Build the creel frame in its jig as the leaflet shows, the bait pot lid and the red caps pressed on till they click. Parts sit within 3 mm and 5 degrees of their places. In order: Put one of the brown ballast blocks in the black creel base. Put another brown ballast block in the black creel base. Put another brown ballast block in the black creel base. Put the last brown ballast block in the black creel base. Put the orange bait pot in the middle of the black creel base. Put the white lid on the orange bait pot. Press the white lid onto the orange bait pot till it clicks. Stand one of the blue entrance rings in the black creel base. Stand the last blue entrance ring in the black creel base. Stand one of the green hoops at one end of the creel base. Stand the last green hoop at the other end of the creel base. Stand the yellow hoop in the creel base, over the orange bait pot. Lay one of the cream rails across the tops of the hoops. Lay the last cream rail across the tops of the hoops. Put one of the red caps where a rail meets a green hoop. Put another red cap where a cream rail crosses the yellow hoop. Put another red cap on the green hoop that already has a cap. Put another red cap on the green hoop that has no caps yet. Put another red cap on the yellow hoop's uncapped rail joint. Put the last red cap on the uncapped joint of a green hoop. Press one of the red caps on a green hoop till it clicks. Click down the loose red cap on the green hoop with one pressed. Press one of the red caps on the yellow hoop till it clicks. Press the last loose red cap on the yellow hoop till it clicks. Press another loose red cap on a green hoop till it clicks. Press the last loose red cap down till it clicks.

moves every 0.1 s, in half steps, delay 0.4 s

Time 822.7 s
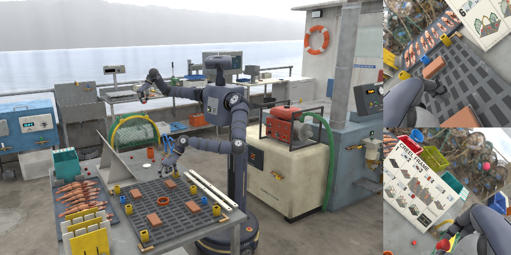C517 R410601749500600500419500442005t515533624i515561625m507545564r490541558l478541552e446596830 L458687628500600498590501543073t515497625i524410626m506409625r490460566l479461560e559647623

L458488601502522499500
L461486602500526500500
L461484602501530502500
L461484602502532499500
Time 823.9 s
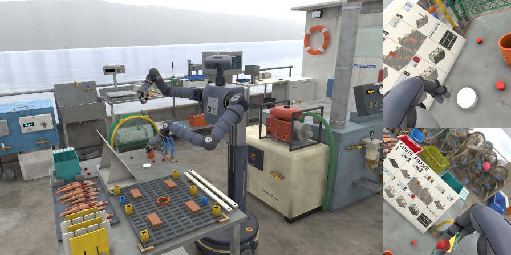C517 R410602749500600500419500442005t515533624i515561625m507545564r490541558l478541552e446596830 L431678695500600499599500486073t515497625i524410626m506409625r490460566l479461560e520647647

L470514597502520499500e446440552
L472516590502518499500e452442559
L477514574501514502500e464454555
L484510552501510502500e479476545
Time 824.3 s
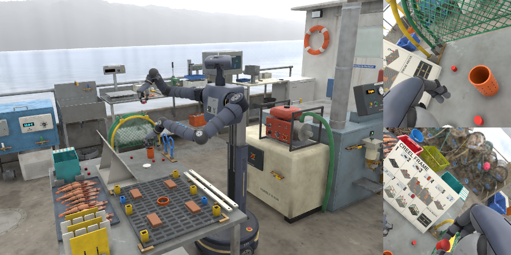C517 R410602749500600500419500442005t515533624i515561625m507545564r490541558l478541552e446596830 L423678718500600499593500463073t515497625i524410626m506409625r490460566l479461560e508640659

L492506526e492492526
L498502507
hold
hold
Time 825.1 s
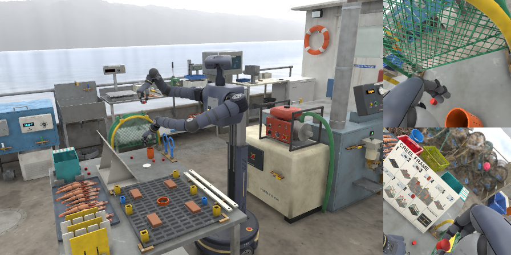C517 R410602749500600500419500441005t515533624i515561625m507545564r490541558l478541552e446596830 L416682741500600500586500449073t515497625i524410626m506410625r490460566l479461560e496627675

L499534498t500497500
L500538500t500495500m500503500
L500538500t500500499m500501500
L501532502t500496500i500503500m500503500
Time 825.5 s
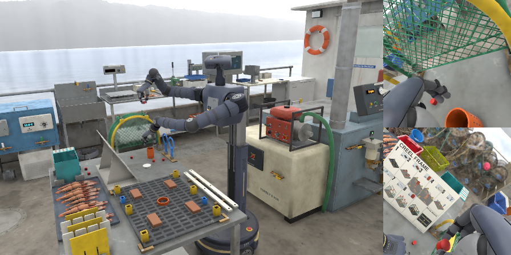C517 R410602749500600500419500441005t515533624i515561625m507545564r490541558l478541552e446596830 L416682741500600500586500449071t515496625i524410626m506410625r490460566l479461560e496627676

L502522499t500501500i500501500m500499500
L502510499
Li500499500
hold
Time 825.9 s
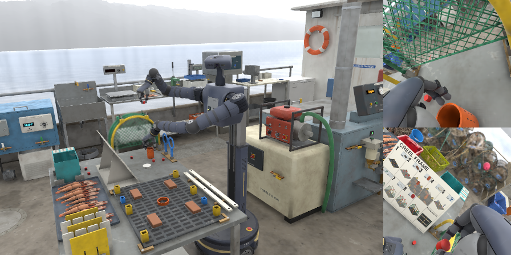C517 R410602749500600500419500442005t515533624i515561625m507545564r490541558l478541552e446596830 L416690741500600500586500449063t515492625i524413626m506414626r490460566l479461560e498631678

hold
Lt500494500i500506500m500507500
Lt500489500i500511500m500512500
Lt500489500i500511500m500512500
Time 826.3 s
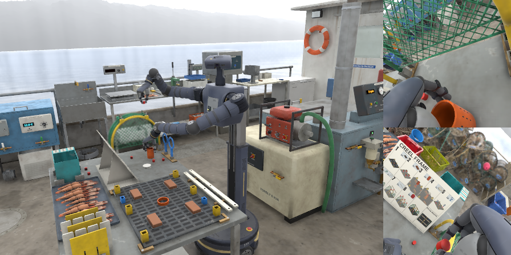C517 R410602749500600500419500442005t515533624i515561625m507545564r490541558l478541552e446596830 L416693741500600500586500449064t515493625i524414626m506414625r490460566l479461560e498633679

Lt500490500m500506500
Lt500501500i500501500m500501500
Lt500495499i500503499m500504498r500500499l500500499
Lt501488498i499506499m500507498r500500497l500500497
Lt501482497i499508499m500509498
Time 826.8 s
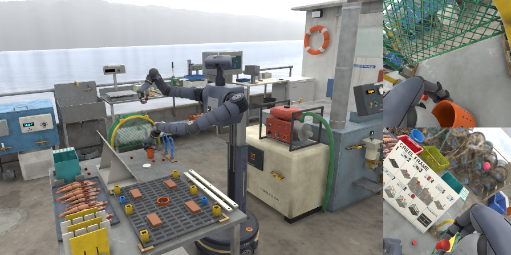C517 R410602749500600500419500442005t515533624i515561625m507545564r490541558l478541552e446596830 L416693741500600500586500449047t515485625i524424626m506423626r490460566l479461560e498632679

Lr500500497l501500497
Lt501481497i499510499m500510498r500500497l501499498
Lt501482497i499510498l501499498
Lr500500497l500500498
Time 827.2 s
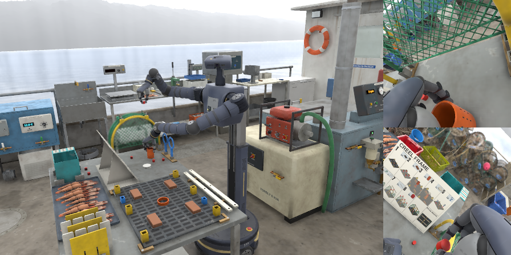C517 R410602749500600500419500442005t515533624i515561625m507545564r490541558l478541552e446596830 L416693741500600500586500449046t515485624i524425625m506424625r490460564l479460558e498632679

hold
L500492500i499509498r500499497l500500498
L501470497
L504452486502498499500
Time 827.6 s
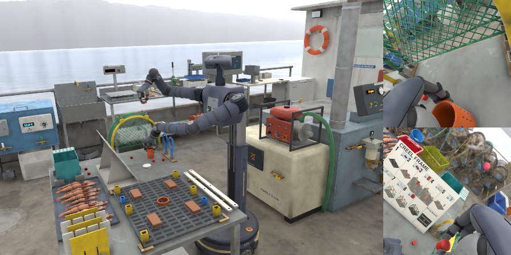C517 R410602749500600500419500442005t515533624i515561625m507545564r490541558l478541552e446596830 L416693741500600500586500449045t515485624i524426626m507424626r490460561l479460555e498632679

L509450459502494499500r499499498l500499498
L516458429500490500500e511482420
L521474408500488500500
L526488398500486500500r500498499
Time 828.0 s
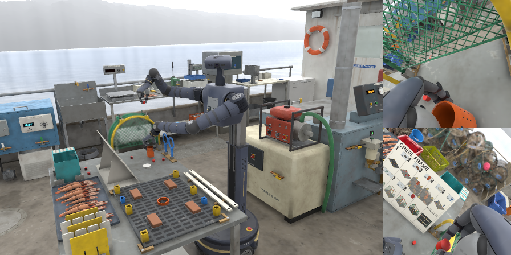C517 R410602749500600500419500441005t515533624i515561625m507545564r490541558l478541552e446596830 L416689741500600500586500449045t515485624i524426625m507424626r491459558l479460553e498632678

L526494396500486500500
L526496396499486498500
L524494397501486497500
L524494397500488500500e546492429
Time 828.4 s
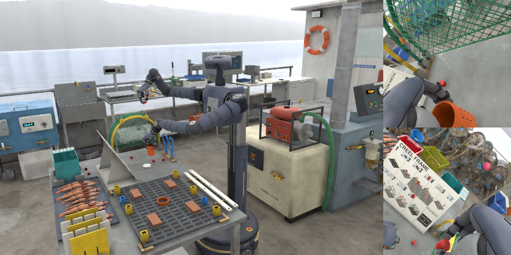C517 R410602749500600500419500441005t515533624i515561625m507545564r490541558l478541552e446596830 L420681724499600500590501456045t515485624i524426625m507424626r490459556l478459551e500629662

L526494396500488500500e547490433
L526494396499486498500e549490439
L524494397499486498500e551492445
L524492397500486500500e552490448
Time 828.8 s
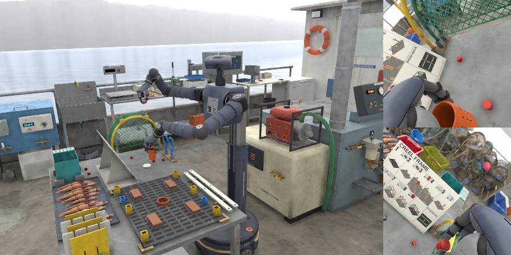C517 R410602749500600500419500441005t515533624i515561625m507545564r490541558l478541552e446596830 L425680702500600501594500466045t515485624i524426625m507424626r490457556l478459551e510630645

L524494397500486500500e553490452
L524494397500486500500e551488457
L524494397500486500500
L526494396499486498500
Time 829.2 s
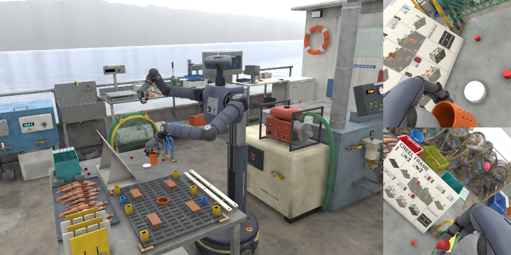C517 R410602749500600500419500441005t515533624i515561625m507545564r490541558l478541552e446596830 L430679679500600500597500475045t515485624i524426625m507424626r490457556l478459551e520628631

L526494396499486498500
L524494397500486500500
L524494397500486500500
L524494397500486500500e541484478
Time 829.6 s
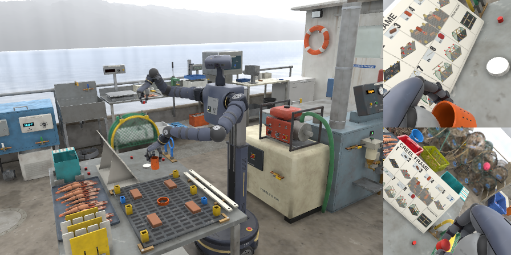C517 R410602749500600500419500441005t515533624i515561625m507545564r490541558l478541552e446596830 L436677656500600500599501486045t515485624i524426625m507424626r490457556l478459551e532625621

L523492395500486500500e535480479
L526492396500486500500
L526492396498486501500
L524494397498486501500
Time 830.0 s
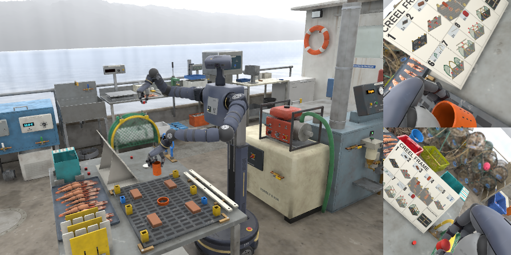C517 R410602749500600500419500441005t515533624i515561625m507545564r490541558l478541552e446596830 L441676634500600500600500497045t515485624i524426625m507424626r490457556l478459551e542623615

L524494397500486500500
L524494397500486500500
L524494397500486500500
L524502403500486500500
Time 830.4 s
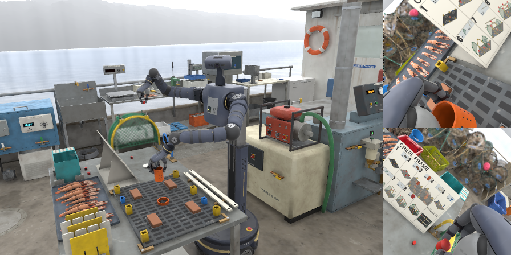C517 R410602749500600500419500442005t515533624i515561625m507545564r490541558l478541552e446596830 L447675611500600500600500507045t515485624i524426625m507424626r490457556l478459551e550620612

L521524419497488499500e494500502
L514542442497492499500
L505544473
L500536494
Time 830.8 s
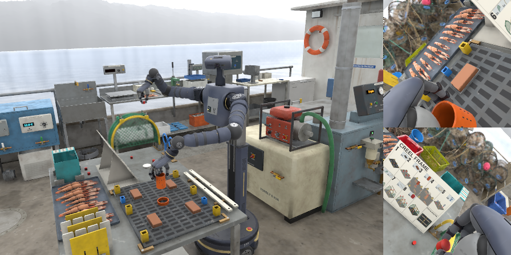C517 R410602749500600500419500442005t515533624i515561625m507545564r490541558l478541552e446596830 L452674588500600501598500518045t515485624i524426625m507424626r490457556l478459551e552619611

L500518500
L501504502
L501500502
hold
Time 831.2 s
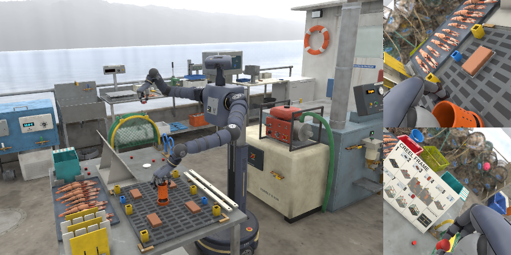C517 R410602749500600500419500441005t515533624i515561625m507545564r490541558l478541552e446596830 L454682578500600500597500522045t515485624i524426625m507424626r490457556l478459551e550621612

L498504501
L496512501499500498500
L496520501
L498520501
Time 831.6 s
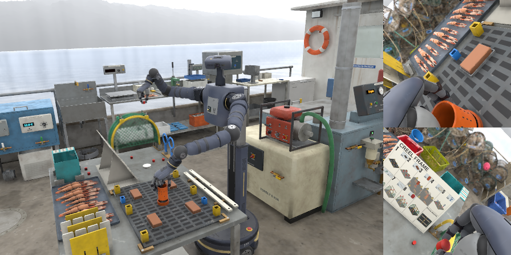C517 R410602749500600500419500442005t515533624i515561625m507545564r490541558l478541552e446596830 L454684578500600500597500522045t515485624i524426625m507424626r490457556l478459551e550622612

L501518497
L500518500
L500516500
L500510500
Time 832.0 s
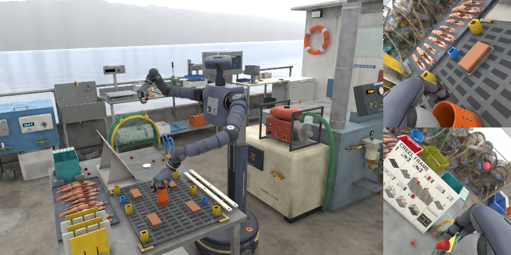C517 R410602749500600500419500442005t515533624i515561625m507545564r490541558l478541552e446596830 L454687578501600500597499522045t515485624i524426625m507424626r490457556l478459551e549623613

hold
hold
hold
Lt500489498i500505499m500506498
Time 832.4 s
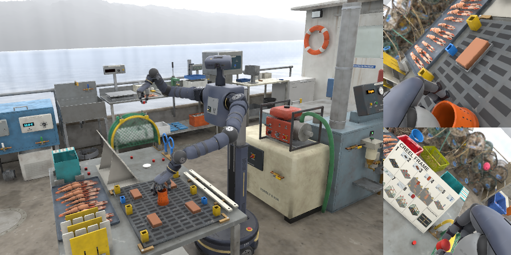C517 R410602749500600500419500442005t515533624i515561625m507545564r490541558l478541552e446596830 L454690578501600500597499522045t515485624i524426625m507424626r490457556l478459551e547625614

Lt500498500i500501500m500501500
Lt500501500i500499500m500499500
Lt500502500i500497500m500497500
Lt500503500i500496500m500496500
Lt500506500i500492500m500493500r500501501l500501501
Lt500513500i500485500m500486500r500501502l501502503
Lt500511500i500486500m500487500r500502506l500501505
Lr500501504l500501504
Lt500502500
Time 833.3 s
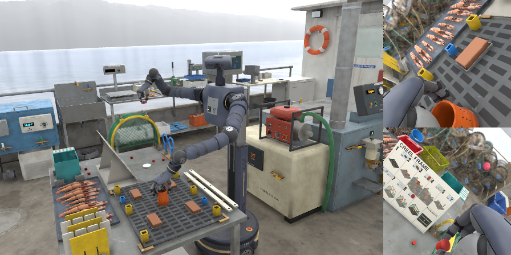C517 R410602749500600500419500442005t515533624i515561625m507545564r490541558l478541552e446596830 L454691578501600500597499522051t515488624i524423625m507421626r490457556l478459551e547625614

Lr500502503l501500502
Lr500502503
L500492500r500501503
L500472500r500500502l500500502
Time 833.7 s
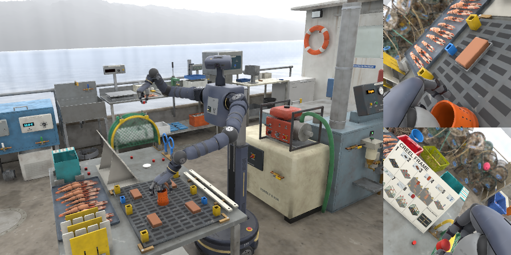C517 R410602749500600500419500442005t515533624i515561625m507545564r490541558l478541552e446596830 L454691578501600500597499522077t515500624i524408625m507407626r490459561l478460555e547625614

L501454502
L499444504502500499500r500499501l500500502
L495448516r500499501
L484462546500506500500e506478492
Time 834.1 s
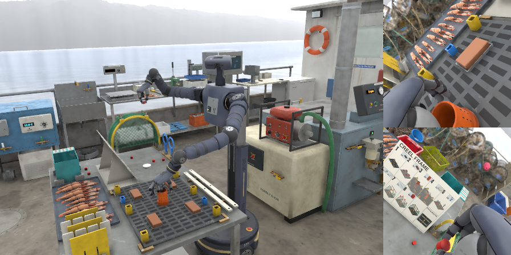C517 R410602749500600500419500441005t515533624i515561625m507545564r490541558l478541552e446596830 L454689578501600500597499522079t515500625i524407625m507407626r490461564l479461557e548625614

L475480576500510500500
L470498593500510500500
L468510598500512500500
L469514600502512499500
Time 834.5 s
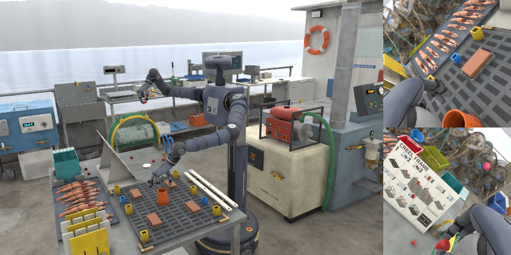C517 R410601749500600500419500441005t515533624i515561625m507545564r490541558l478541552e446596830 L453678581501600500598499522079t515500625i524407625m507407626r490460565l479461559e550621612

L469514600502512499500
L469516600500512500500
L467516600500512500500e467508515
L469514600500512500500
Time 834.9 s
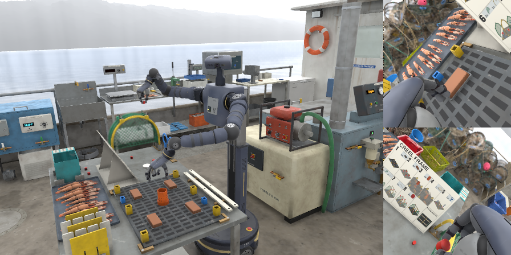C517 R410602749500600500419500442005t515533624i515561625m507545564r490541558l478541552e446596830 L446678601501600500599499513079t515500625i524407625m507407626r490460566l479461560e549620612

L469512600501512502500
L469516600503512501500
L469516600500512500500
L469514600500512500500
